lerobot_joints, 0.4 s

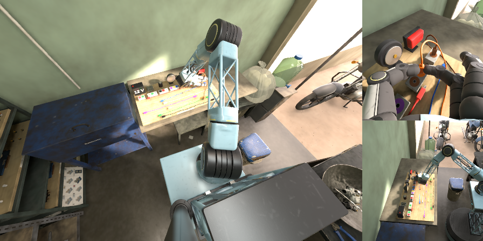R joints 24 57 23 102 59 -63 53, 840 -283 68, 47 -74 -48, -83 -55 4, 6, tips 0 -18 158, 30 94 177, 0 11 161, -30 94 177. Torso joints 552. Camera 4 181 848, 48 -17 -86, -33 -94 0
{"j1.pos": 24.5, "j2.pos": 57.4, "j3.pos": 23.2, "j4.pos": 102.0, "j5.pos": 58.5, "j6.pos": -62.5, "j7.pos": 53.5, "grip.pos": 4, "thumb_x.pos": 0.0, "thumb_y.pos": -18.1, "thumb_z.pos": 157.7, "index_x.pos": 30.3, "index_y.pos": 93.9, "index_z.pos": 176.7, "middle_x.pos": 0.0, "middle_y.pos": 10.9, "middle_z.pos": 160.6, "ring_x.pos": -30.3, "ring_y.pos": 94.4, "ring_z.pos": 176.5, "t1.pos": 552.0}

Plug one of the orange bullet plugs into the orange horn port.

{"j1.pos": 24.4, "j2.pos": 57.9, "j3.pos": 23.1, "j4.pos": 101.7, "j5.pos": 58.2, "j6.pos": -62.5, "j7.pos": 53.7, "grip.pos": 0, "thumb_x.pos": 0.0, "thumb_y.pos": -7.6, "thumb_z.pos": 152.1, "index_x.pos": 30.3, "index_y.pos": 94.4, "index_z.pos": 176.2, "middle_x.pos": 0.0, "middle_y.pos": -8.1, "middle_z.pos": 148.1, "ring_x.pos": -30.3, "ring_y.pos": 93.5, "ring_z.pos": 176.7, "t1.pos": 552.0}
